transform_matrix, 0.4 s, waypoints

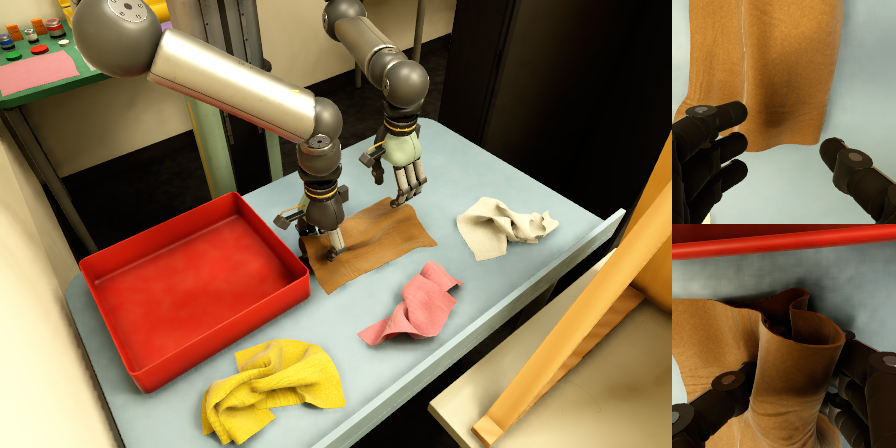R 452 -94 26, 1 0 -100, -100 0 -1, 31, tips 0 -22 145, 23 17 146, 0 26 146, -23 20 146. L 454 75 100, -5 0 -100, -100 -5 5, 49, tips 0 34 145, 23 -33 147, 0 -33 147, -23 -33 146. Base. Camera 974 -440 714, -58 41 -70, 60 80 -2
right matrix: 0.001 -1.000 0.009 0.452 -1.000 -0.001 -0.001 -0.094 0.001 -0.009 -1.000 0.026; gripper: 0.031; thumb: 0.000 -0.022 0.145; index: 0.023 0.017 0.146; middle: 0.000 0.026 0.146; ring: -0.023 0.020 0.146
left matrix: 0.045 -0.998 -0.053 0.454 -0.999 -0.045 -0.004 0.075 0.002 0.054 -0.999 0.100; gripper: 0.049; thumb: 0.000 0.034 0.145; index: 0.023 -0.033 0.147; middle: 0.000 -0.033 0.147; ring: -0.023 -0.033 0.146
base: 0.000 0.000 0.000

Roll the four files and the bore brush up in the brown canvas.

right matrix: 0.003 -1.000 -0.002 0.450 -1.000 -0.003 -0.001 -0.096 0.001 0.002 -1.000 0.020; gripper: 0.068; thumb: 0.000 -0.046 0.145; index: 0.023 0.042 0.147; middle: 0.000 0.045 0.147; ring: -0.023 0.045 0.147
left matrix: 0.045 -0.998 -0.046 0.455 -0.999 -0.045 -0.004 0.074 0.002 0.046 -0.999 0.100; gripper: 0.071; thumb: 0.000 0.047 0.145; index: 0.023 -0.044 0.147; middle: 0.000 -0.045 0.147; ring: -0.023 -0.045 0.146
